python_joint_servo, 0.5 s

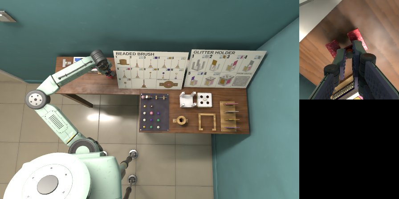R joints -44 108 91 105 -107 -84 -105, 707 -83 60, 0 0 -100, -70 71 0, 9. Torso joints 605. Base. Camera 291 -311 1296, 18 -2 -98, -7 -100 1
arm.servo_j([-0.766, 1.876, 1.591, 1.834, -1.861, -1.469, -1.825])
arm.gripper.move(0.009)
torso.move(0.605)
base.move(0.000, 0.000, 0.000)

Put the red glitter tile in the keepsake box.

arm.servo_j([-0.820, 1.845, 1.474, 1.577, -1.847, -1.667, -0.786])
arm.gripper.move(0.000)
